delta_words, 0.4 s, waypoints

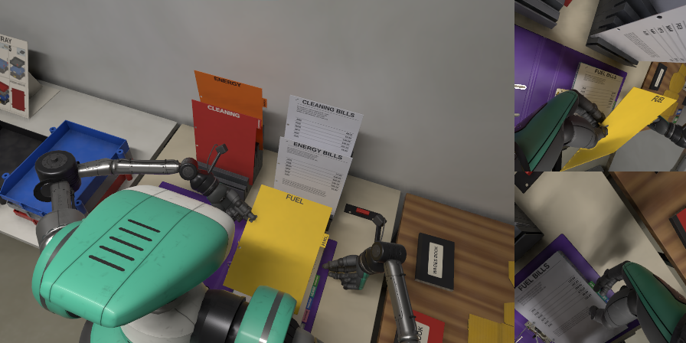R 232 1039 483, -82 54 18, 55 84 -2, 24, tips 15 27 124, 23 66 126, 7 66 125, -10 40 66, -21 39 59. L 10 944 593, 73 6 -68, -24 -91 -34, 0, tips 14 -42 124, 21 -52 125, 3 -51 124, -10 -40 61, -20 -37 56. Base. Camera 1137, 2 78 62, 100 -2 0

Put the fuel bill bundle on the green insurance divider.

R right 8 up 88 away 17 tipaway 15 ccw 15 tipleft 15 close 1t500500500i501500500m500500500r500500500l500500500 L right 0 tipaway 0t505470485i498517492m502513493r500500500l501500500 B500500500
